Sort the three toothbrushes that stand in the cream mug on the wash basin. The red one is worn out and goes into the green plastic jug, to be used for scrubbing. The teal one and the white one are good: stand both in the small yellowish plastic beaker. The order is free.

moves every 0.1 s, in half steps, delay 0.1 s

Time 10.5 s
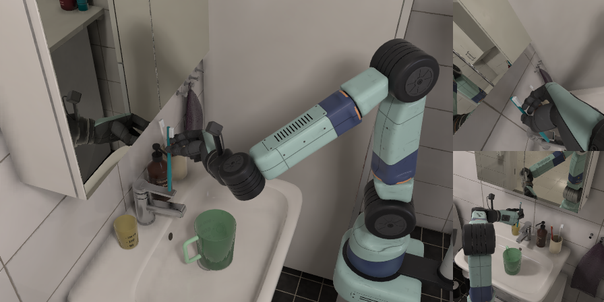C540 R467681462409533526528504596005t516536624i524557625m506556626r490543556l478542551e582624457

R402540437505486497500
R394550466505488497500e386540508
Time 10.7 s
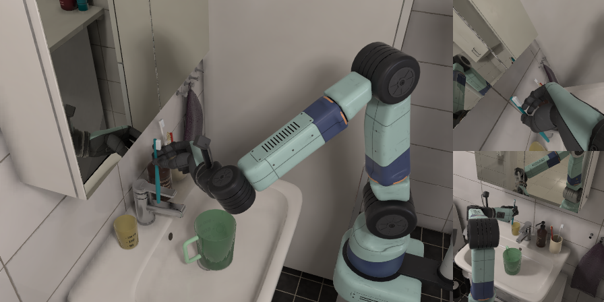C540 R459684455409534522524502597005t515536624i524557625m506556626r490543556l478542551e572627457

R395554489505488497500
R407552508503490497500
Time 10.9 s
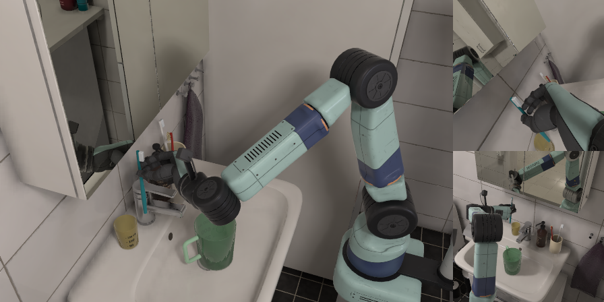C540 R450688452408535520521501598005t515536624i524557625m506555625r490543556l478542551e562631458

R424544516503490497500
R445534517
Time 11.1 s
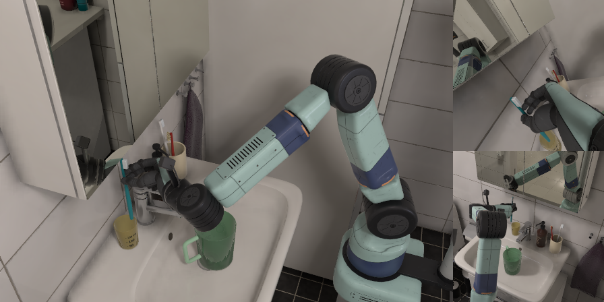C540 R441693452408535517518499598005t515536624i524557625m506555625r490543556l478542551e555634459

R462524512
R479514508500498500500
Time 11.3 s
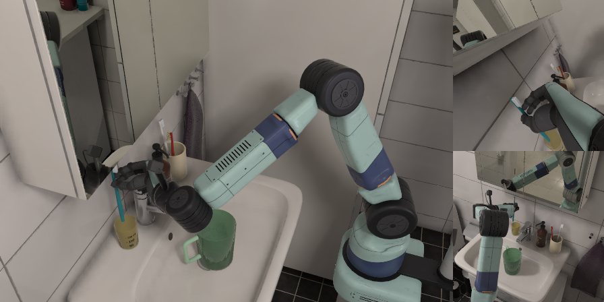C540 R437696454408536516516498599005t515536624i524557625m506555625r490543556l478542551e552635459

hold
R499500502
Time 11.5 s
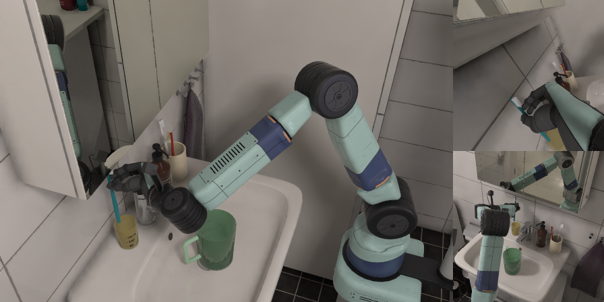C540 R435697454408536515516498599005t515536624i524557625m506555625r490543556l478542551e551636459

hold
hold
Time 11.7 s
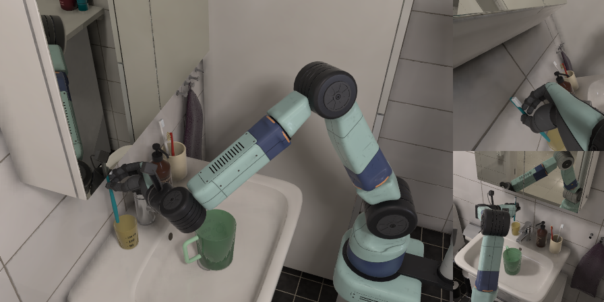C540 R435697455408536515516498599005t515536624i524557625m506555625r490543556l478542551e552636459

R498518499503500497500
R496540499505498495500
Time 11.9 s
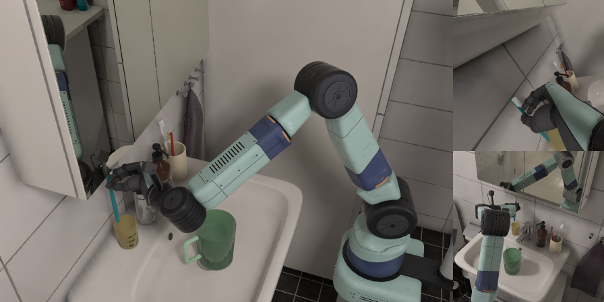C540 R435697455408536515516498599005t515536624i524557625m506555625r490543556l478542551e551636459

R493570498508498490500
R491586498510498489500
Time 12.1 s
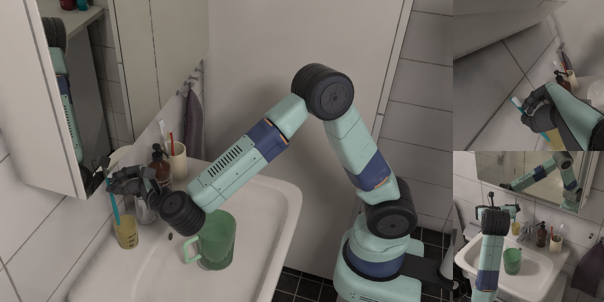C540 R434703454409538515515496599005t515536624i524557625m506555625r490543556l478542551e549638459

R491586496509498487500
R493574498508498490500
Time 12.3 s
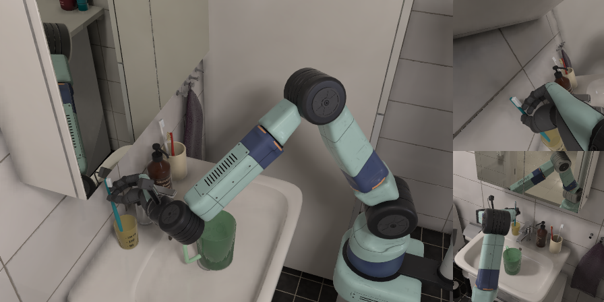C540 R433711454410541516514492599005t515536624i524557625m506555625r490543556l478542551e544641458

R496554499506498492500
R498540499505498495500
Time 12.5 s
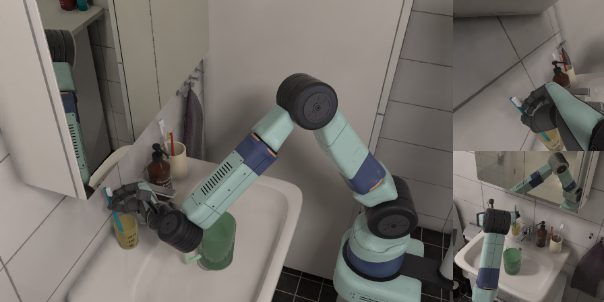C540 R433716454411543516513490599005t515536624i524557625m506555625r490543556l478542551e541643458

R498524501
hold
